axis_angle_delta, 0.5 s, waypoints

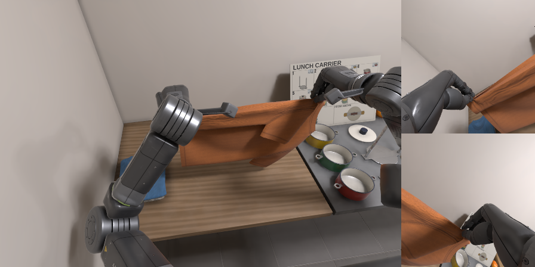R 502 -175 377, 44 0 -90, 90 0 44, 0, tips 15 39 125, 22 50 126, 3 48 125, -12 47 122, -27 49 110. L 502 206 376, 43 0 -90, -90 0 -43, 0, tips 14 -45 124, 22 -49 125, 7 -53 127, -12 -46 122, -28 -49 109. Base. Camera 18 216 764, 72 -8 -69, -16 -99 -4

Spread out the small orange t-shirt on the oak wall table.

right position: 0.2 -0.9 0.0; rotation: -0.04 -0.46 0.89 2.4; thumb: 0.7 4.5 -2.7; index: -0.4 -2.7 -1.4; middle: 0.3 -1.3 -0.7; ring: 0.0 0.0 0.0; little: 0.0 0.0 0.0
left position: -1.4 -0.8 0.0; rotation: 0.09 -0.93 0.37 1.3; thumb: 0.8 -4.0 -2.6; index: -0.5 2.5 -1.4; middle: -0.2 1.5 -0.8; ring: 0.0 0.0 0.0; little: 0.0 0.0 0.0
base: 0.0 0.0 0.0
